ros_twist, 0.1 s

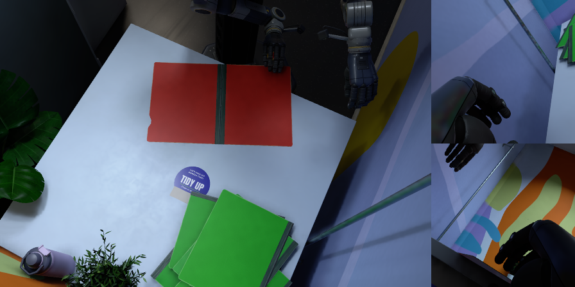R 245 10 753, 86 -36 -36, 33 -15 93, 25, tips 15 25 124, 21 66 125, 4 64 126, -13 64 122, -28 70 109. L 500 109 955, 36 -9 -93, -90 22 -37, 30, tips 15 -24 124, 21 -70 126, 4 -69 125, -13 -70 121, -27 -72 109. Camera 889 -438 2089, -32 11 -94, 32 95 0

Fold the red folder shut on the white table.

right_twist: {linear: {x: 0.038, y: -0.018, z: -0.007}, angular: {x: 0.00, y: 0.00, z: 0.00}}
right_gripper: {position: 0.017}
right_thumb: {thumb_x: 0.000, thumb_y: 0.011, thumb_z: 0.000}
right_index: {index_x: 0.000, index_y: -0.011, index_z: 0.000}
right_middle: {middle_x: 0.000, middle_y: -0.025, middle_z: 0.000}
right_ring: {ring_x: 0.000, ring_y: -0.017, ring_z: 0.000}
right_little: {little_x: 0.000, little_y: -0.013, little_z: 0.000}
left_twist: {linear: {x: 0.000, y: 0.000, z: 0.000}, angular: {x: 0.00, y: 0.00, z: 0.00}}
left_gripper: {position: 0.031}
left_thumb: {thumb_x: 0.000, thumb_y: 0.000, thumb_z: 0.000}
left_index: {index_x: 0.000, index_y: 0.000, index_z: 0.000}
left_middle: {middle_x: 0.000, middle_y: 0.000, middle_z: 0.000}
left_ring: {ring_x: 0.000, ring_y: 0.000, ring_z: 0.000}
left_little: {little_x: 0.000, little_y: 0.000, little_z: 0.000}
